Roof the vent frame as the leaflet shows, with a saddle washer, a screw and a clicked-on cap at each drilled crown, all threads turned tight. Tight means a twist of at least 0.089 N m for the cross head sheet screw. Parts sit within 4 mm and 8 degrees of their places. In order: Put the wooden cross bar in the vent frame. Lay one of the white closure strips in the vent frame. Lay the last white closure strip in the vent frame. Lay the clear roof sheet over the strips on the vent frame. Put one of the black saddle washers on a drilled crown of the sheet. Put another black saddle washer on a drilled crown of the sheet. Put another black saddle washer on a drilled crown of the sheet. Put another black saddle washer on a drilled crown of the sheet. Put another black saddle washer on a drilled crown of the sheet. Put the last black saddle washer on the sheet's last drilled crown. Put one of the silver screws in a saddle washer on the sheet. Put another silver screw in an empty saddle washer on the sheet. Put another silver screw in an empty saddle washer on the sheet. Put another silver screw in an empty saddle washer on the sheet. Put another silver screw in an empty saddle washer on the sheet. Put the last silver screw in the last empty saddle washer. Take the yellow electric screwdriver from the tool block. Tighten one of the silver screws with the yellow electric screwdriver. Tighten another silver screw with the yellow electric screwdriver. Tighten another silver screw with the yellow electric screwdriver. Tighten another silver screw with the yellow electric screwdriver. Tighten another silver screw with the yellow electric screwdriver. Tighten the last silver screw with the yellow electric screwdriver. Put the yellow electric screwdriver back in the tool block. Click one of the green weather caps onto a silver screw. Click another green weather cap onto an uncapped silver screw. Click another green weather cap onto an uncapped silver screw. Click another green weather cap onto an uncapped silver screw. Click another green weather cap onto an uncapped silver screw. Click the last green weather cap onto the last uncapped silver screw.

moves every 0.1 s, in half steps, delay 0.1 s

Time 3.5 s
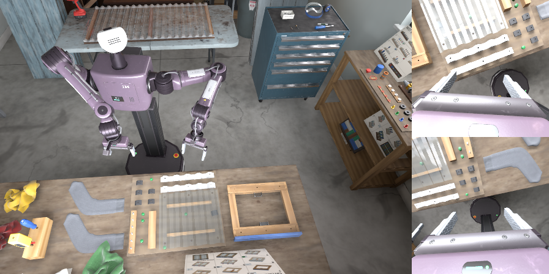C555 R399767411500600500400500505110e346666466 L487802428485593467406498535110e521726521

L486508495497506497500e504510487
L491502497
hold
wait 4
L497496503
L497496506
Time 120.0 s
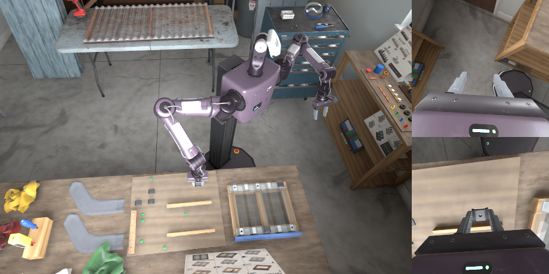C555 R500829398499600500600501508037e456715438 L690802504515593466408501462062e651727595

R604500509e519536427
R604500509
R604498509
R604498509
R604500509
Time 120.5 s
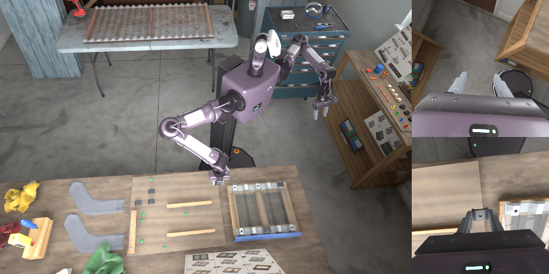C555 R529829400499600500600501509037e466725414 L690802504515593466408501462062e651728595

R605500510
R604498509
R604498509
R602500510e604526430
R604500509
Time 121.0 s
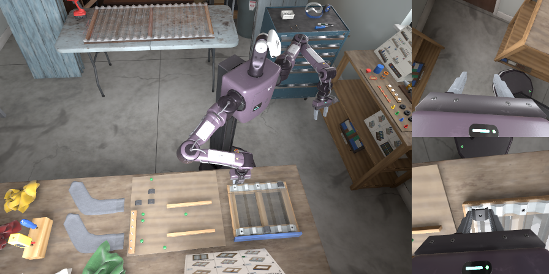C555 R556829402499600501600501508037e485734395 L690802504515593466408501462062e651728595

R602498508499502499500
R595498509e608504463
R584500510e601484471
R555506505e570484483
R526512502e535500494
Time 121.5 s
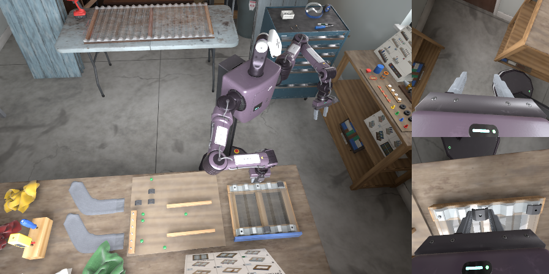C555 R582829405500600500600500508037e514736383 L690802504515593466408501462062e651727595

R507510501
hold
hold
hold
hold
